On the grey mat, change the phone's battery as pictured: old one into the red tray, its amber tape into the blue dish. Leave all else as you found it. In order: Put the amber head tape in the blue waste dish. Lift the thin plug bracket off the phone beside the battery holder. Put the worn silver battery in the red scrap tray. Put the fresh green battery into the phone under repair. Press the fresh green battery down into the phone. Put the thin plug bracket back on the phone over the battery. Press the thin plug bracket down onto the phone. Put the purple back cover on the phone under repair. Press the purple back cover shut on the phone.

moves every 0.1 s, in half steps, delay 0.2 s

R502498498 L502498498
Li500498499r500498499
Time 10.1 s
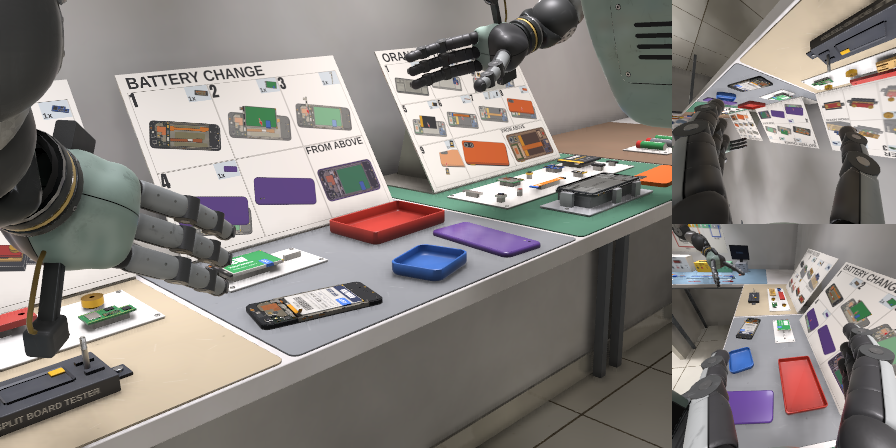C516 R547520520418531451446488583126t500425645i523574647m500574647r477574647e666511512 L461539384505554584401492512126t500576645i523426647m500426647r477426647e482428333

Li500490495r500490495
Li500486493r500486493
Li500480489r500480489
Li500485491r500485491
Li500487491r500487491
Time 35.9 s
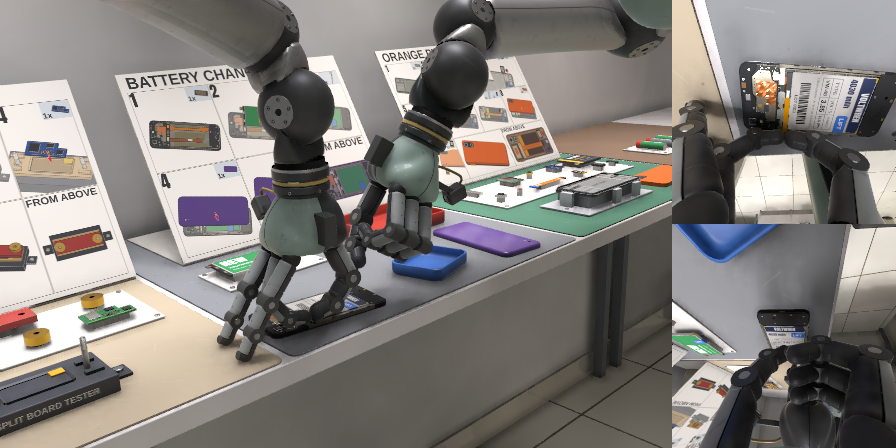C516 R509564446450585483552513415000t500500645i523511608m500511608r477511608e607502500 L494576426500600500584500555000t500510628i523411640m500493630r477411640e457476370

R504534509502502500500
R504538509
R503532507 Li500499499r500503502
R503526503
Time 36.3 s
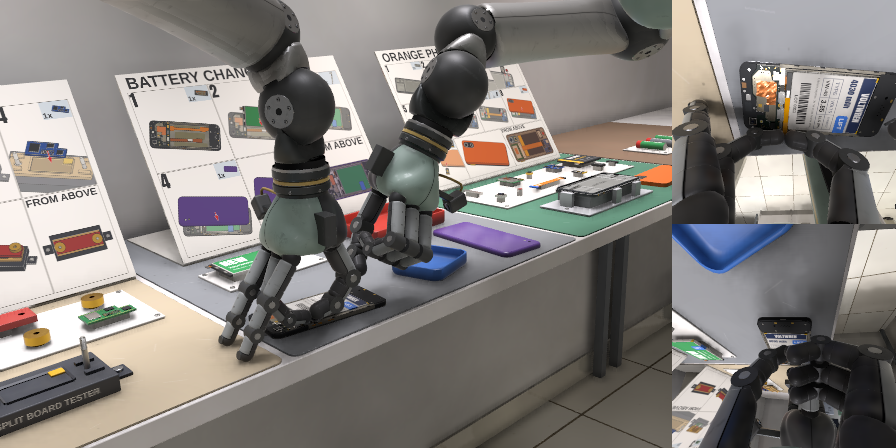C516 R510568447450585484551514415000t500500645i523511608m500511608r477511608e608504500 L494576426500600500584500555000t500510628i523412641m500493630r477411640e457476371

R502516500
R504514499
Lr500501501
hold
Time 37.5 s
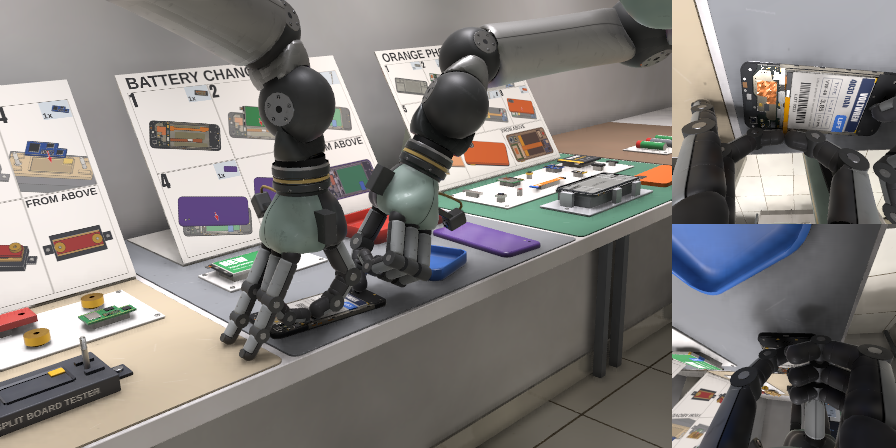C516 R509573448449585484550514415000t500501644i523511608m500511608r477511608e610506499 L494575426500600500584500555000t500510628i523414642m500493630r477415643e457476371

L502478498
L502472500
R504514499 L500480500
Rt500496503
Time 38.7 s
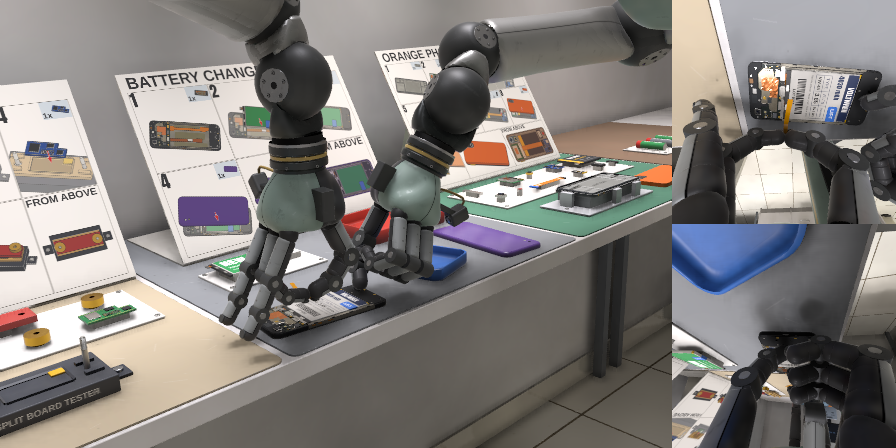C516 R510571448450586486550516415000t500498647i523511608m500511608r477511608e609505500 L494570426500600500584500555000t500510629i523415643m500494630r477417644e457474370

R573474551526506502500 L512476509505512503500
R580482556519506498500 L527470526507522506500e496482536
R581486559513504495500 L542470542507530508500e495476569
R581492561510502494500 L552478554508534508500e501478588
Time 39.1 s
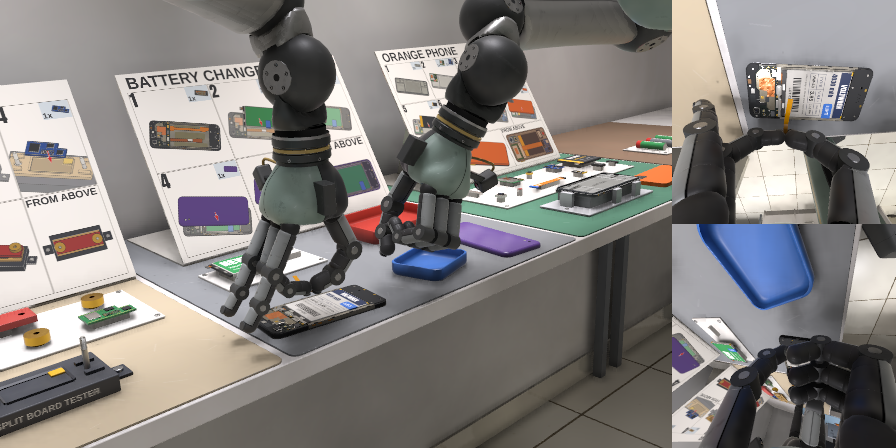C516 R521563457449586507546533418000t500499646i523511608m500511608r477511608e612500504 L495567427499600502586499551000t500510629i523415643m500493630r477417644e457473370

R581494561510502492500 L557488558508534508500t500495497m500507497r500494496e507480598
R583494561510502490500e559468529 L559492558510534508500e514474603
R583496559508504490500e556448535 L557496558515532507500e519482590
R581496559510504490500e555448530 L554502553519530508500
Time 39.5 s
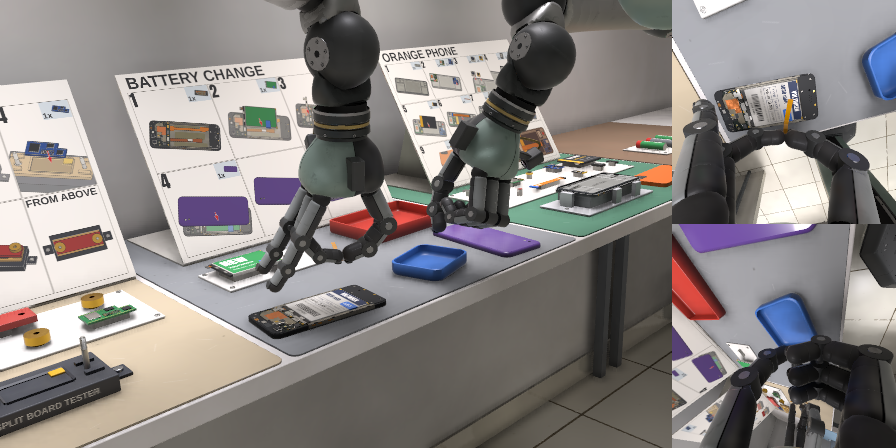C516 R539561470453587515545539420000t500499646i523511608m500511608r477511608e625496511 L505563439495599509596502529000t500510629i523415643m500493630r477417644e457468388

R579494558510502490500e556448523 L551506548521528509500
R580492556510502492500e567446521 L549508548521528507500
R576490554510504494500e571458513 L549510548519528506500
R548492533507502495500 L547514547509528504500
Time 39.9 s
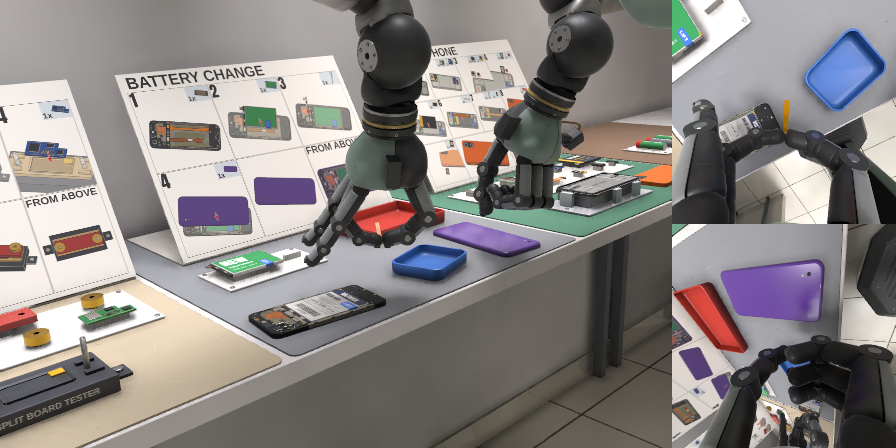C516 R556560484460589523547541422000t500500645i523511608m500511608r477511608e638485518 L516563451492597523600506506000t500510629i523415643m500493631r477416643e461467404

L544520544498526502500
L533524538489526502500
L523530526485524501500
L514530511490514500500
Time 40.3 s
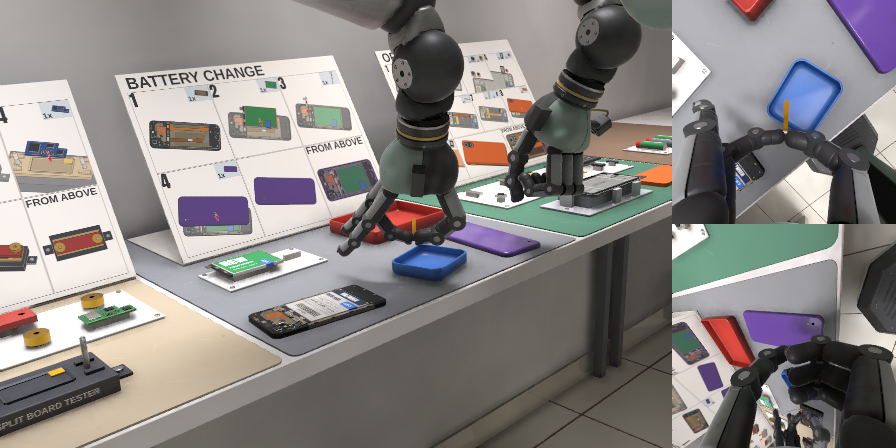C516 R567559492463589528547544423000t500500645i523511608m500511608r477511608e648479520 L527566462495595531599510486000t500510629i523415643m500493631r477416643e466472414

L506524501
L501512496
hold
hold
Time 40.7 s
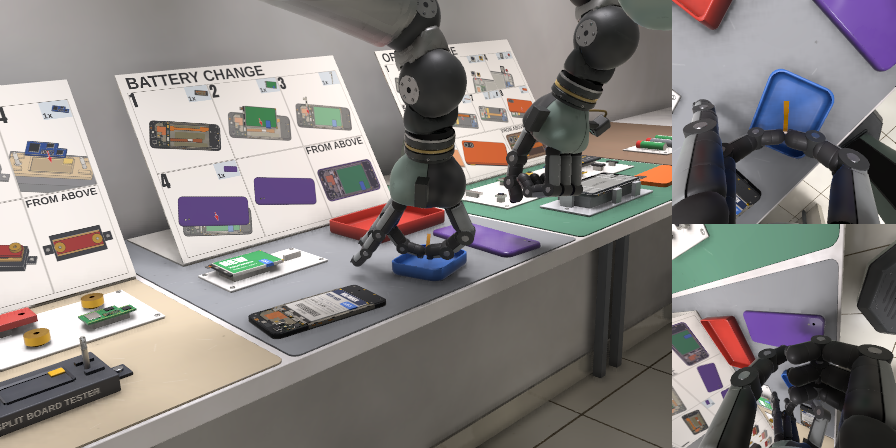C516 R567559492463589528547543423000t500500645i523511608m500511608r477511608e648479520 L530573466498597524596509474000t500510629i523415643m500493631r477416643e470475420

hold
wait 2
L500500498
R499498496
hold
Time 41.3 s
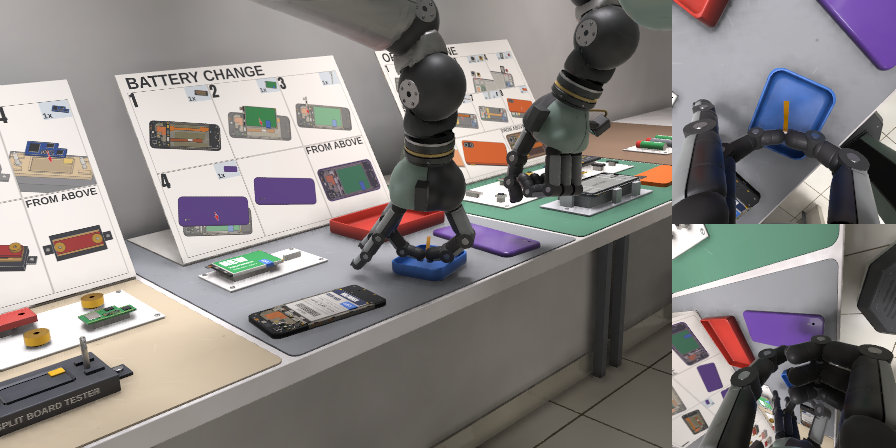C516 R567559492463589528547544423000t500500645i523511608m500511608r477511608e648479520 L530573466498597524596509474000t500510629i523415643m500493631r477416643e470475419

hold
hold
L500498498t500497499i500498499m500504498r500497499
Lt500501500i500499500m500501500r500499500
Lm500499500
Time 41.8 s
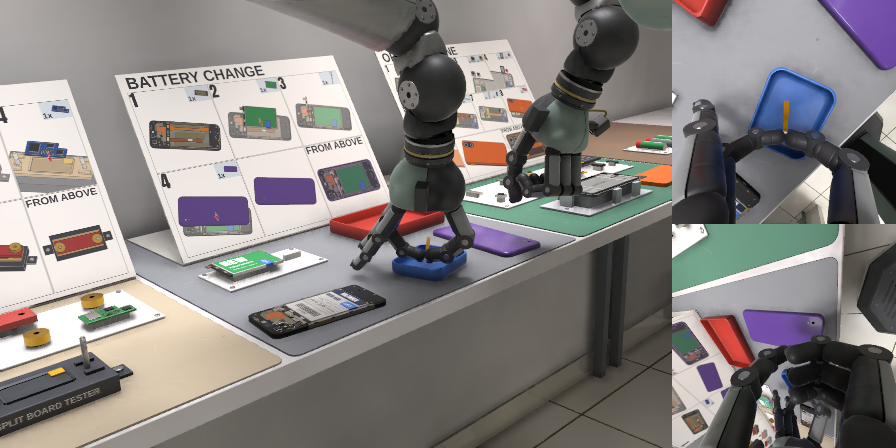C516 R567559491463589528547544423000t500500645i523511608m500511608r477511608e647479520 L529574466498597524596509474000t500510629i523415643m500493631r477416643e470475419

Lr500502501
Lt500503500i500495497m500496500r500495497
Lt500506500i500489493m500493500r500489492
Lt500508500i500488491m500491500r500490493
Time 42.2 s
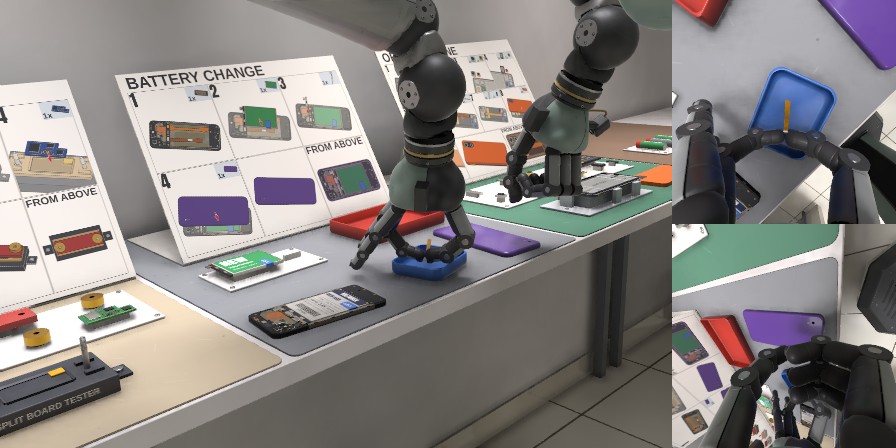C516 R567559491463589528547544423000t500500645i523511608m500511608r477511608e647479520 L529574466498597524596509474000t500511629i523415642m500493631r477416643e470475419

Lt500506500i500491493r500489491
Li500493494r500490492
Li500493494
Li500493494r500495496
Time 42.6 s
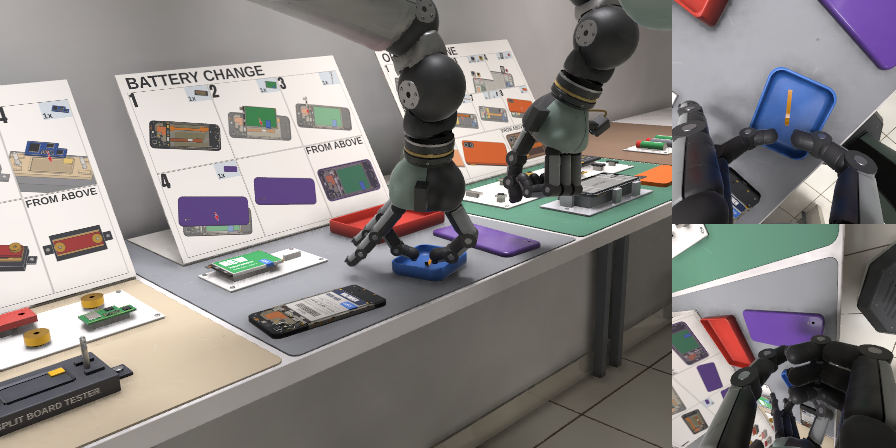C516 R567559491463589528547544423000t500500645i523511608m500511608r477511608e647479520 L529573466498597524596509474013t500516629i523406637m500486631r477409639e470475419

Li500493494r500496497
Li500496496r500496497
Li500498498r500496496
L500492498r500497497
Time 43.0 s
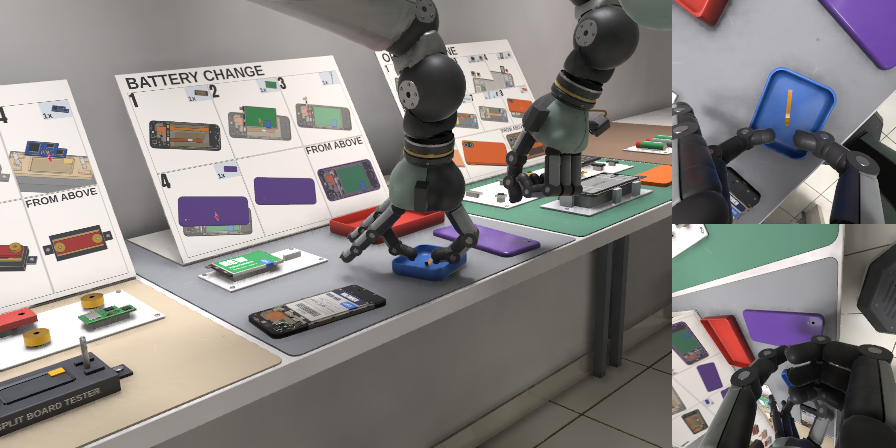C516 R567559491463589528547544423000t500500645i523511608m500511608r477511608e647479520 L529574466498597524596509474018t500519629i523399631m500483631r477402633e470475419

L500478498r500496497
L500462498
L500450498r500497497
L500456498
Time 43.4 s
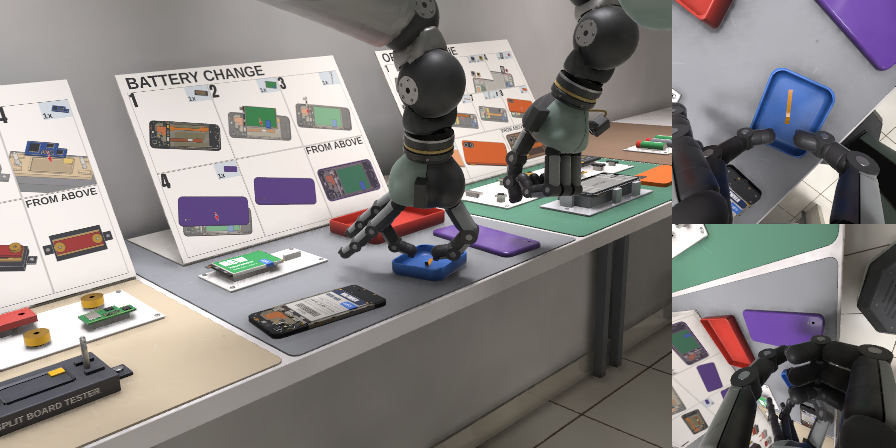C516 R567559491463589528547544423000t500500645i523511608m500511608r477511608e647479520 L529572466498597524596509474018t500519629i523398629m500483631r477400632e469474419

L502476498
hold
hold
hold
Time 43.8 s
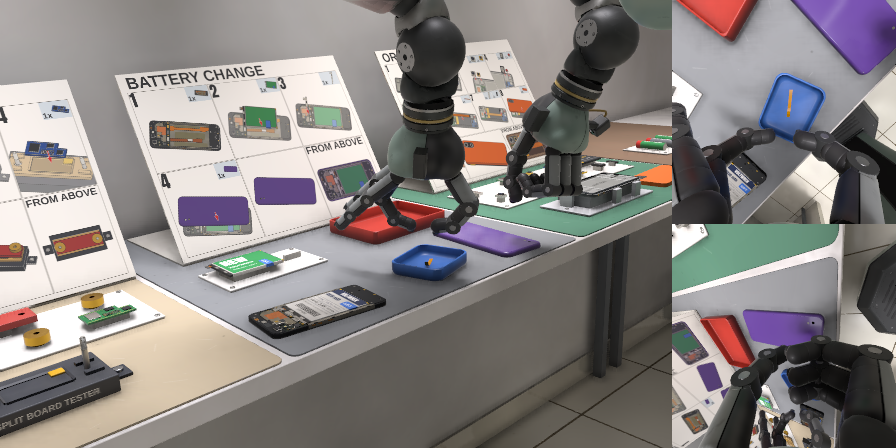C516 R567559491463589528547544423000t500500645i523511608m500511608r477511608e647479520 L529564466498597525596509474018t500519629i523398629m500483631r477397629e469469420

Lt500502503i500501501m500498502r500501501
L500498498t500513512i500508506m500486511r500508507
Lt500532518i500518513m500465517r500518513
Lt500546514i500524515m500456513r500524515
Lt500544505i500521511m500462505r500521511
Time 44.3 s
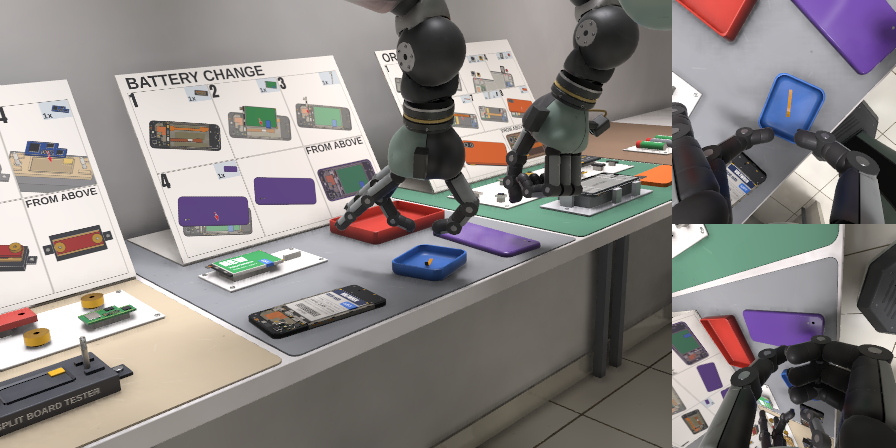C516 R567559491463589528547544423000t500500645i523511608m500511608r477511608e647479520 L529564466498597524596509474025t500522633i523400631m500479635r477399631e469469420

Li500513506r500513506
Lt500515497m500487498
hold
hold
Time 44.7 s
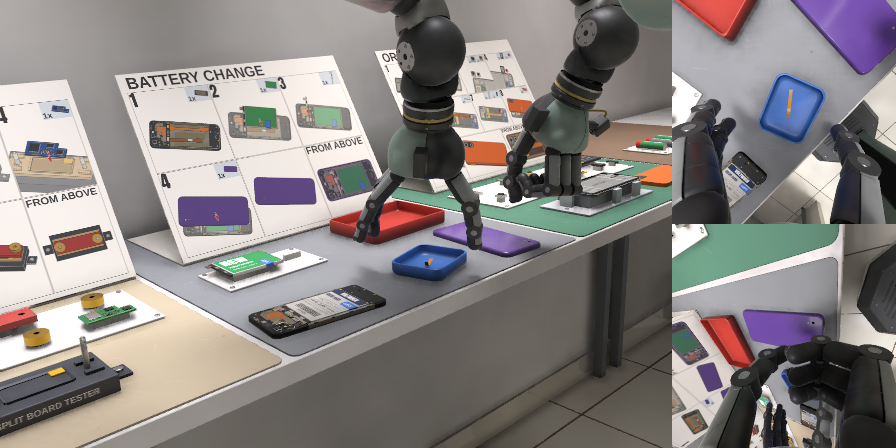C516 R567559491463589528547544423000t500500645i523511608m500511608r477511608e647479520 L529563466498597524596509474113t500566647i523423645m500435648r477422645e469469420

R478500481496500501500 L487488487505470495500t500498499i500504500m500503499r500504500
R453500461493498503500 L473478476513440488500t500494500i500508500m500507500r500507500
R443498453493498505500 L464478468514428485500t500491500i500510500m500510500r500510500
R441498452492498507500 L461484463510426484500t500490500i500510500m500510500r500510500e475492454
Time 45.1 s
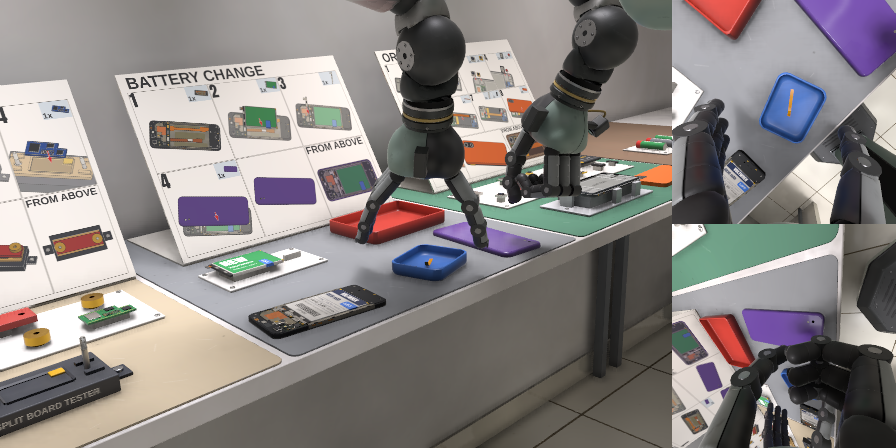C516 R565559490462589526547543423000t500500645i523511608m500511608r477511608e645480520 L528563465497597525598507483126t500574645i523427647m500428647r477427647e468469418

R445498453492498507500 L459490464503426484500t500491500i500510500m500511500r500510500
R446498455492498507500 L459492464501424484500t500492500i500510500m500511500r500510500
R446500455492498508500 L459498464498426483500t500494500i500511500m500511500r500511500e483480464
R447500454494498509500 L457502464496428483500t500494500i500511500m500511500r500511500e487470466
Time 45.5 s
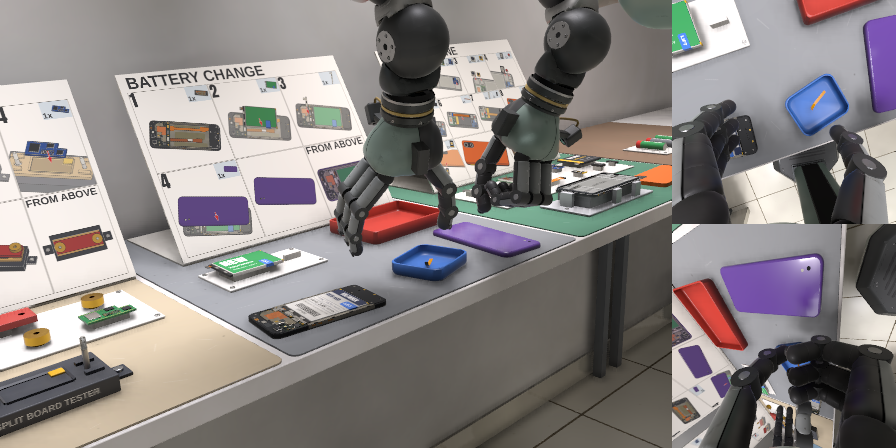C516 R552559480459589521546540421000t500500645i523511608m500511608r477511608e632483518 L519559458493595529593496537104t500563645i523440647m500441647r477440647e462468408

R447500454494498507500 L455504463497426485500t500493499i500511500m500511500r500511500
R446500455493496505500 L455506462499426485500t500492499i500511500m500511500r500511500
R446502455493496505500 L455508462499426485500t500491499i500512500m500511500r500512500
R446502455495498505500e453510480 L455510462499426485500t500491500i500512500m500511500r500512500
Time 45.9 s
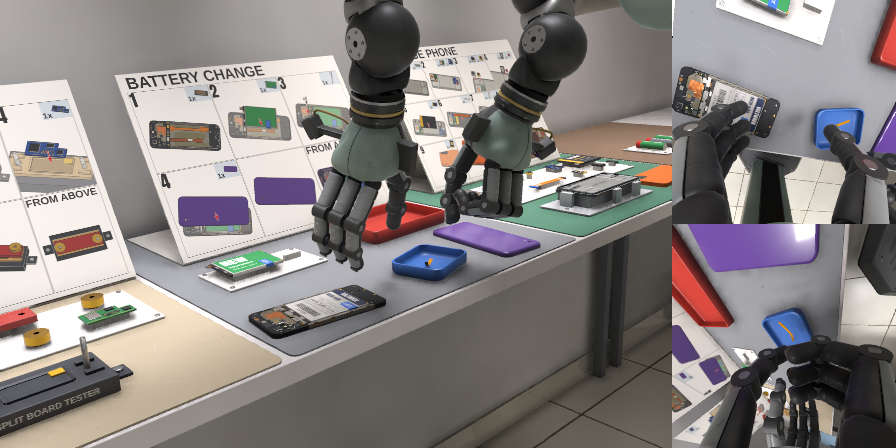C516 R540560470454587516545538420000t500500645i523511608m500511608r477511608e621487514 L510559450490597522557487581084t500556646i523453647m500454647r477453647e459464399

R446502455493498505500e456510478 L455514462499426485500t500490500i500505500m500505500r500505500
R448504456491498504500e462512477 L455516463495426485500t500490500i500505500m500504500r500505500
R448506456487496503500 L458520466489430483500t500490500
R450506458483496502500 L460524469485432484500t500490500
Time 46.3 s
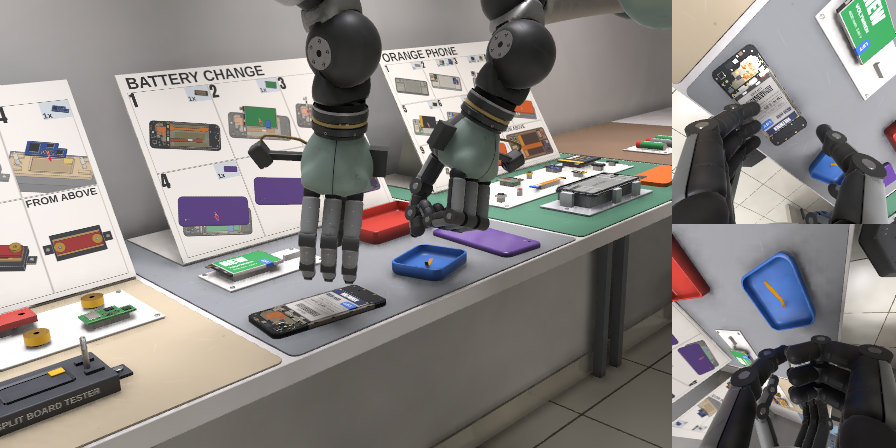C516 R527560460451587510546536419000t500500645i523511608m500511608r477511608e611490509 L499562441491598516502484599062t500546645i523465647m500466647r477465647e456465385

R454506465479494502500 L463524471485440486500t500497499i500503499m500503499r500503499
R461506471477494501500 L472520478486452489500t500499500i500501500m500501500r500501500
R474506478482494500500 L487514487491472494500t500498500
R483506484485496501500 L497508495t500497500i500501500m500501500r500501500
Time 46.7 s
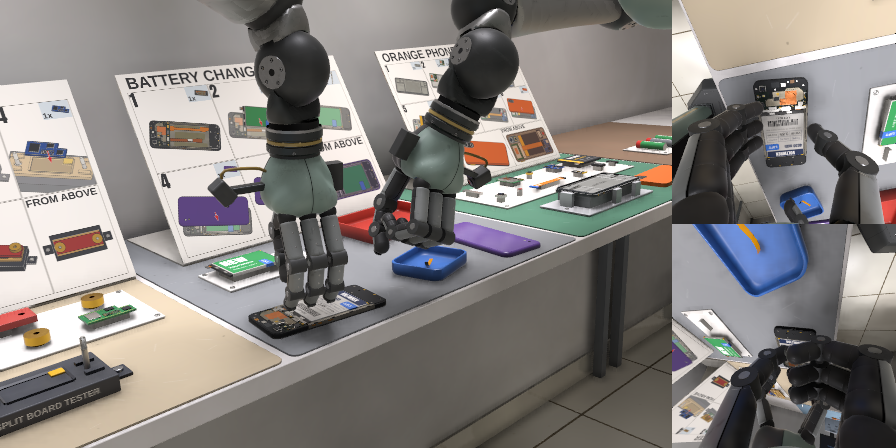C516 R515562451450587498548526416000t500500645i523511608m500511608r477511608e605493505 L490567434498600503452496588050t500536645i523468647m500468647r477468647e455466377

R488504489489498502500 L502504500t500494499i500503499m500503499r500503499
R492504492492498500500 L504504501t500498500i500499500m500500499r500500499
R493502492494498501500 Li500499500m500499500r500499500
R497502495496498501500 L502500498
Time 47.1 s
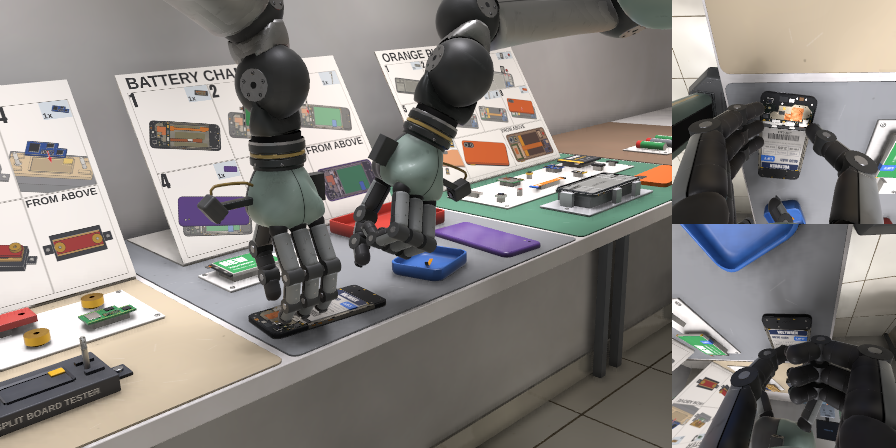C516 R511564448450586487551517415000t500500645i523511608m500511608r477511608e605496503 L488570432500600499442501581048t500535645i523469646m500469647r477469647e456467376

R499502496 L502500498
hold
hold
hold
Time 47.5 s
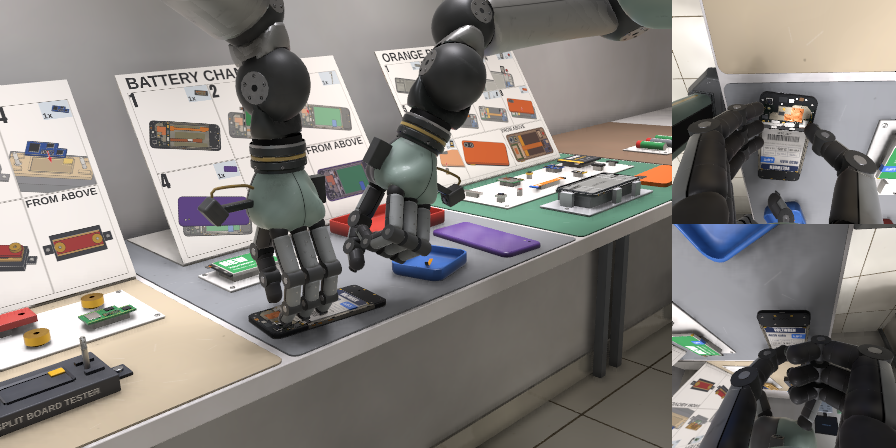C516 R509565446451585483552513416000t500500645i523511608m500511608r477511608e605497503 L488571432500600499442501581047t500533645i523469646m500469646r477469646e456467377

hold
hold
hold
R504498501 L504498499
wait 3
R503516505 L506504501502500500500
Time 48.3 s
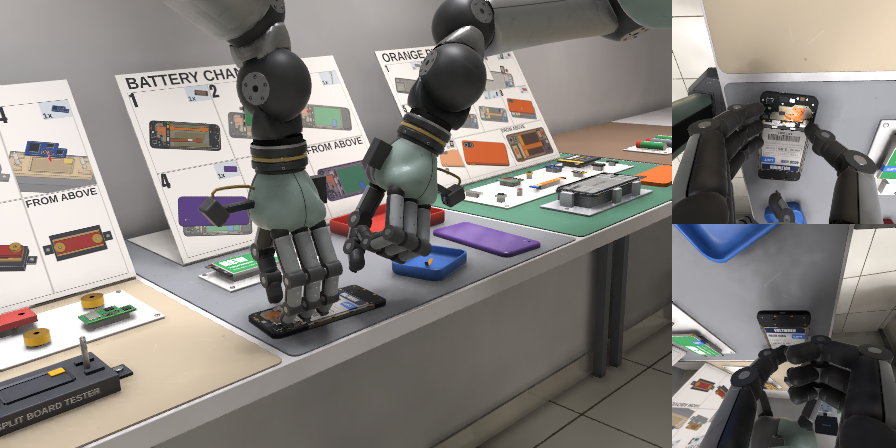C516 R509565446451585483552513416000t500500645i523511608m500511608r477511608e605497503 L488571432500600499442501581047t500533645i523469646m500469646r477469646e456467377

R506532510500502500500 L507510504504502501500
R507534508 L506508501
R505528505
R503522503
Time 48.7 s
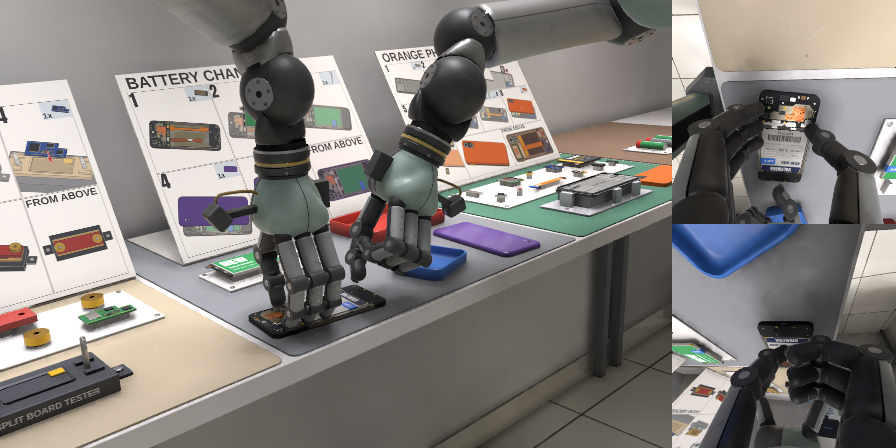C516 R509570448451585483551513415000t500500645i523511608m500511608r477511608e606498503 L489572432500600500443500582047t500533645i523469646m500469646r477469646e456468377

R502516500
R504514499 Li500499501
R505514497500500500500 Lm500499501
Lr500499501
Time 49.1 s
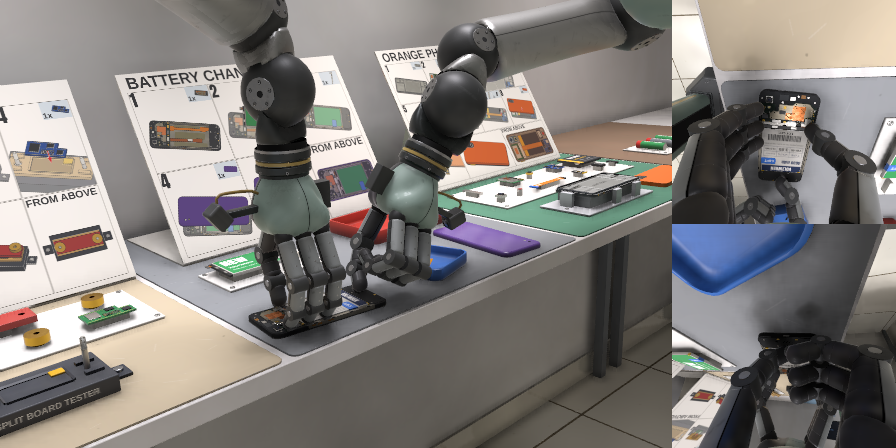C516 R509573448450585483551514415000t500501644i523511608m500511608r477511608e607500502 L489572432500600500443500582046t500533645i523469646m500469646r477469646e456468377

R505512497500500498500
Rt500498502
L502502500t500499500i500501500m500501500r500502500
Rt500497502 Lt500495500i500504500m500504500r500504500
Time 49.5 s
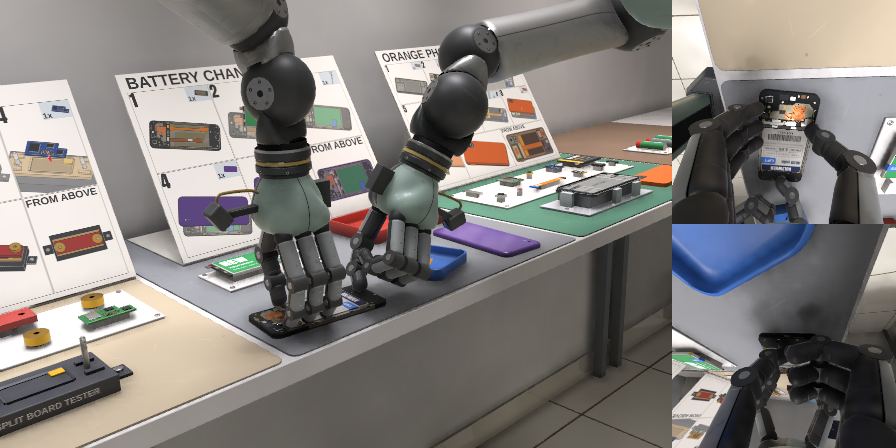C516 R509573449449585484551514415000t500501644i523511608m500511608r477511608e607500502 L489572432500600500443500582047t500533645i523469647m500469647r477468647e456468377

Rt500497503 Lt500497500i500502500m500502500r500502500
Lt500494499i500503500m500503500r500503500
Rt500496503 Lr500503499
hold
Lt500494499i500504500m500504500r500503500
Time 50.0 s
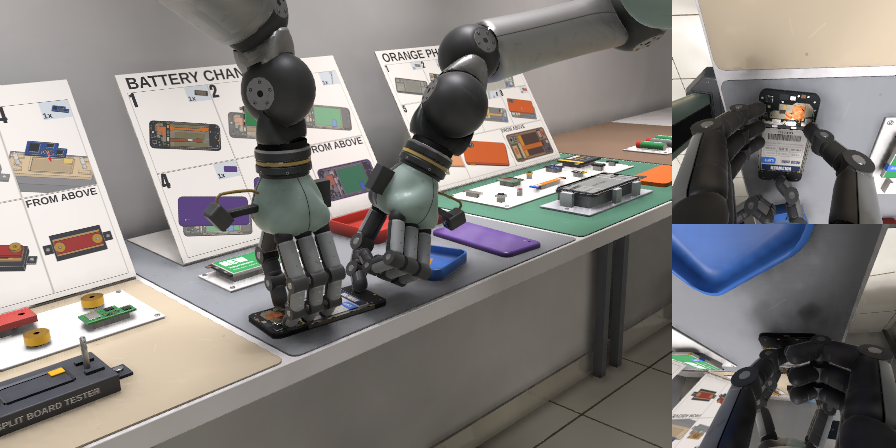C516 R509573449449585484551514415000t500502644i523511608m500511608r477511608e607500502 L489572432500600500443500582044t500532645i523471647m500471647r477470647e456468377

Rt500495503 Lr500503500
hold
hold
hold
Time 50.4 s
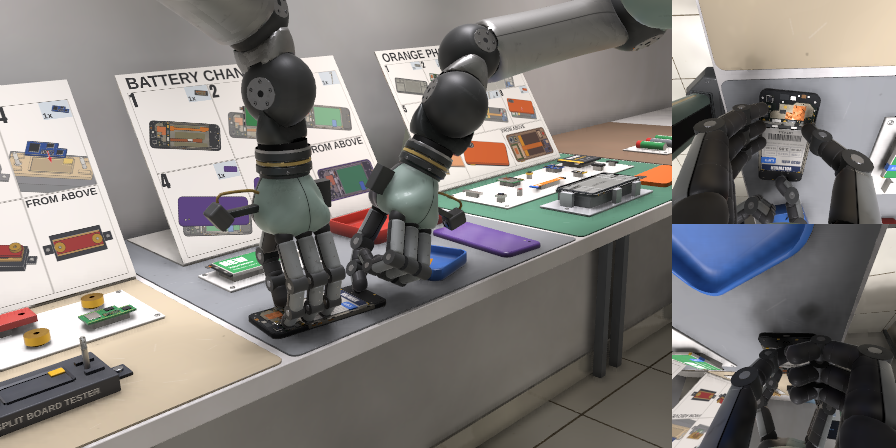C516 R509573448449585484551514415000t500501644i523511608m500511608r477511608e607500502 L489572432500600500443500582041t500530645i523474647m500471647r477472647e456468377

Rt500495504
hold
Rt500494504
R505514497
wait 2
Rt500493503 L500498500
L500492500e499490504
L500478500
L502470500t500496499i500499500m500504499
L502478500t500498500r500499500
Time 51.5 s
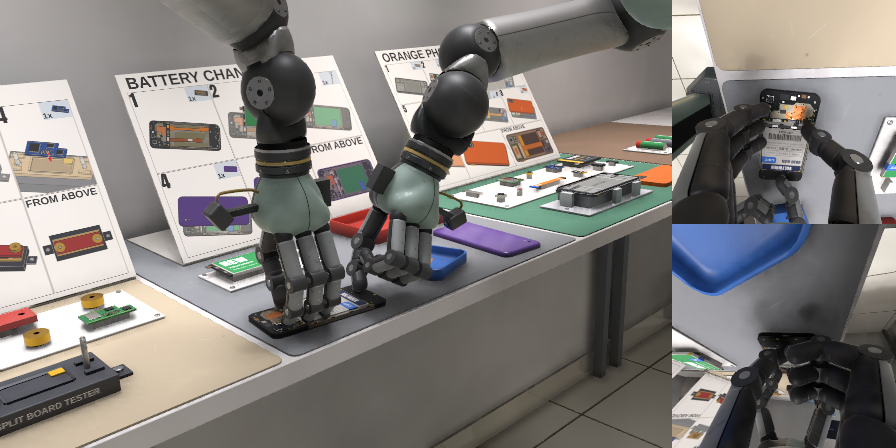C516 R509573448449585484551514415000t500500645i523511608m500511608r477511608e607500502 L489572432500600500443500582041t500529645i523475646m500470647r477473646e456467377

Lt500499500i500498500m500503499
Rt500494504
Lt500499500r500499500
hold
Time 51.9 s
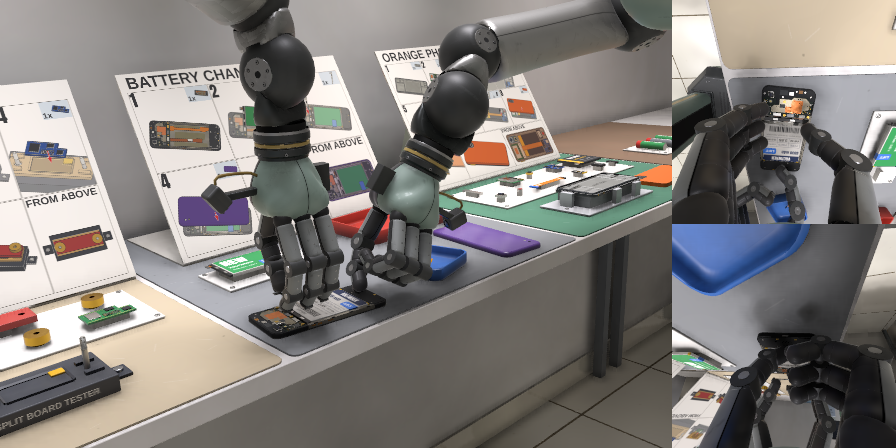C516 R509573448449585484551514415000t500500645i523511608m500511608r477511608e607500502 L489567432500600501443499582041t500529645i523474647m500470647r477474646e455465376

Lt500497499m500503499
Li500501500r500501500
Lt500496499
L500500500t500496499m500504500
hold
Lm500505499
Rt500493504 Lt500497499
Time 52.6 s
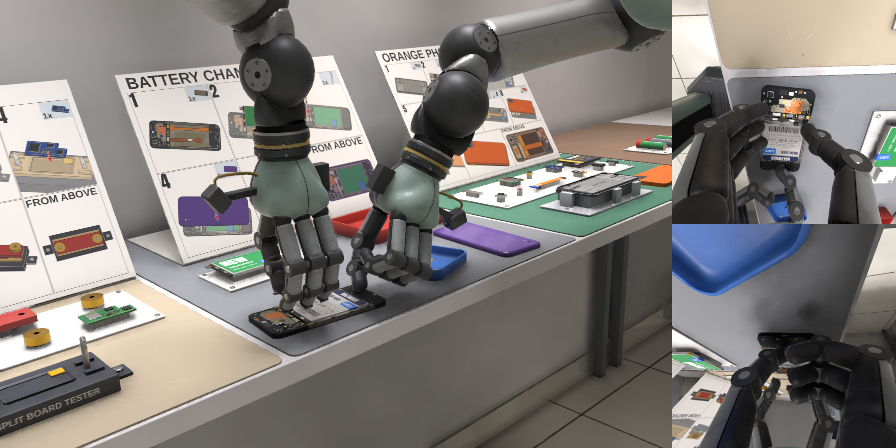C516 R509573448449585484551514415000t500500645i523511608m500511608r477511608e607500502 L489567433500600501443499582041t500529645i523474647m500470647r477474646e455465376

L482498515500498500500t500498500m500504499
L448494542500492500500i500499500r500499500
L423498561498490500500t500499500
L416512566498490500500
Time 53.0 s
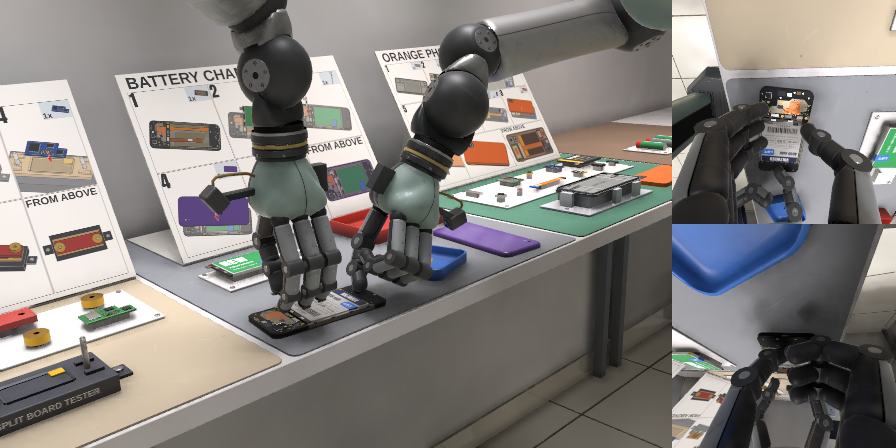C516 R509573448449585484551514415000t500500645i523511608m500511608r477511608e607500502 L489568433500600501443500582041t500528645i523474647m500470647r477474646e455465377

L428520558500490500500
L448522540500492502500t500498499
L468522524
L488520510t500497499i500501500r500501500
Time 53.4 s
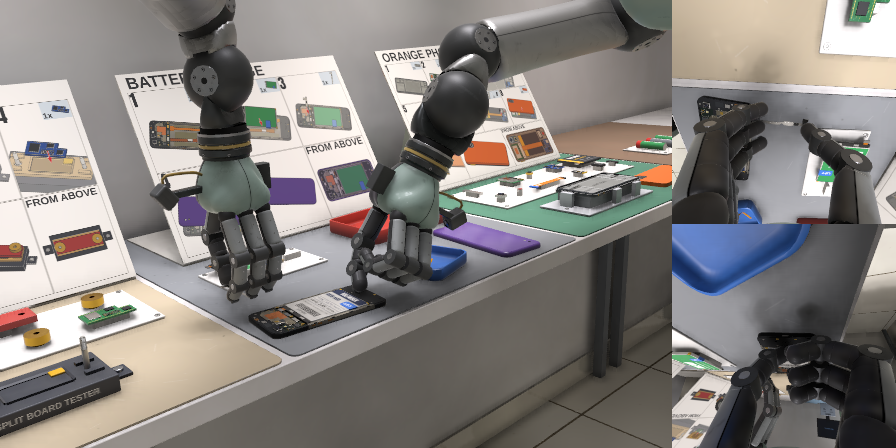C516 R509573448449585483551514415000t500500645i523511608m500511608r477511608e607500502 L470570447501600500436501577041t500529645i523473647m500470647r477473646e456465384

L500512502t500496499m500504499
L502504498
Lm500505499
hold
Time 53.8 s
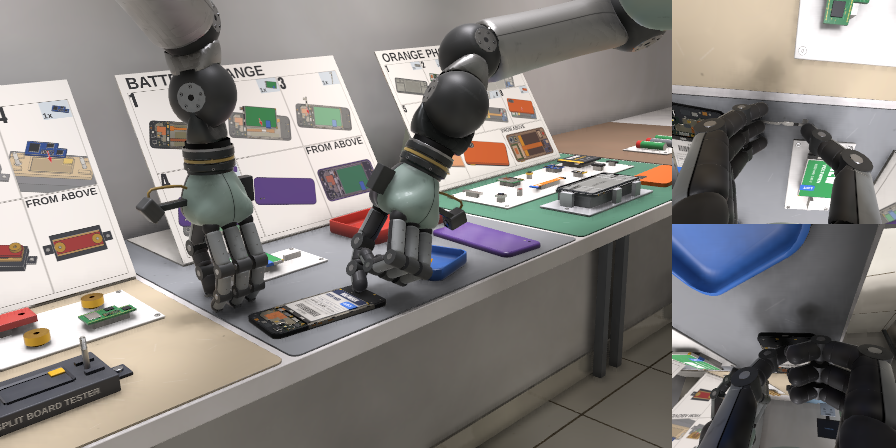C516 R509573448449585484551514415000t500500645i523511608m500511608r477511608e607500502 L466574450500600499435501576041t500529645i523474647m500470647r477473646e457467388

hold
Lm500504500
Lt500501500i500497500m500501500r500497500
Lt500505500i500493500m500497500r500494500
Lt500507500i500492500m500496500r500493500
Lm500495500r500493500
Lm500495500r500494500
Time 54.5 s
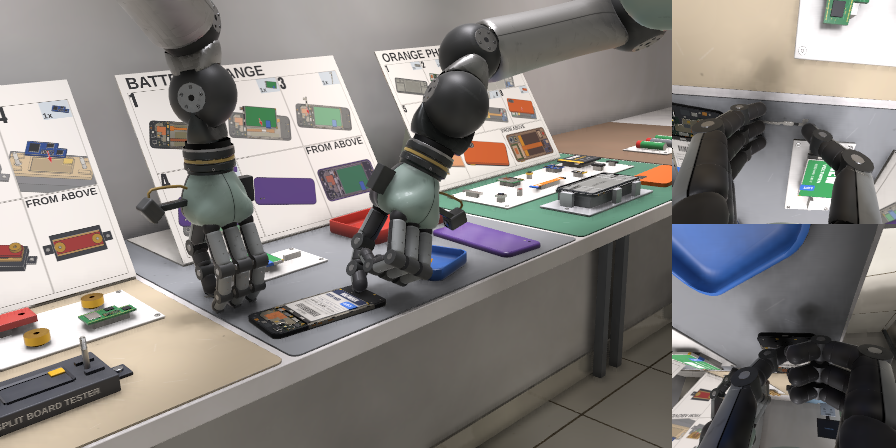C516 R509573448449585484551514415000t500500645i523511608m500511608r477511608e607500502 L466574450500600499435500576042t500530645i523471647m500470646r477472646e457467388

Rt500493503 Li500499500m500495500r500494501
hold
hold
Li500499500m500498501r500496501
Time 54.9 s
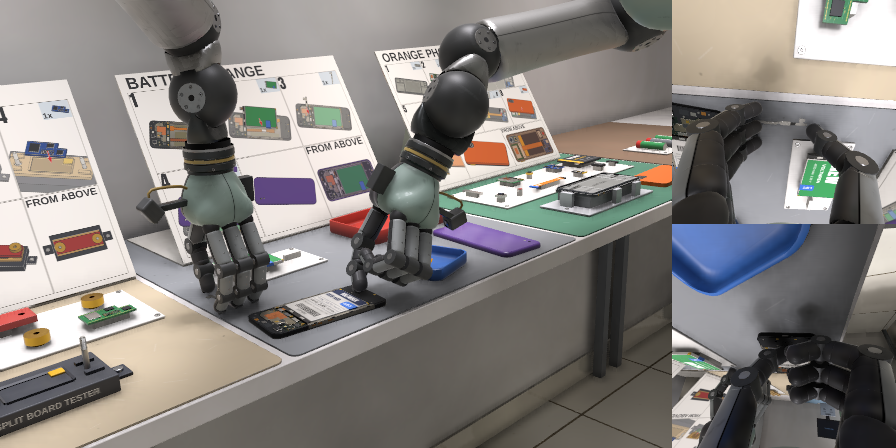C516 R509573448449585484551514415000t500500645i523511608m500511608r477511608e607500502 L466574450500600500435500576052t500535645i523467646m500466646r477466646e457467388

Rt500494504 L502500498
L502494498
L502486498m500500501e498488498
L500476498m500501500r500501500e498482500
L502478498
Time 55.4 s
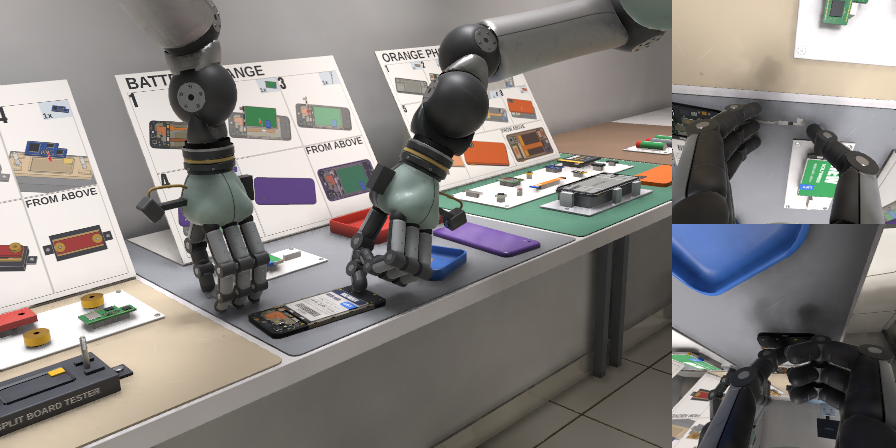C516 R509573448449585484551514415000t500500645i523511608m500511608r477511608e607500502 L466574450500600499435500576054t500536645i523466646m500464647r477464647e456467387

Rt500494503 L502486500m500502499r500503499
hold
Lr500501500
hold
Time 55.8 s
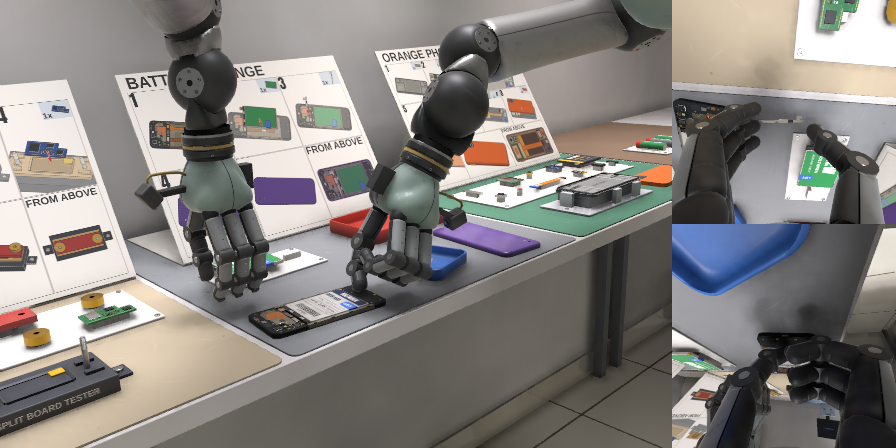C516 R509573448449585484551514415000t500500645i523511608m500511608r477511608e607500502 L466570450500600500435500576053t500536645i523466646m500465647r477465647e456464387

hold
Lt500498501
Rt500495503
hold
Lt500497501
Lt500496501
Lt500496500
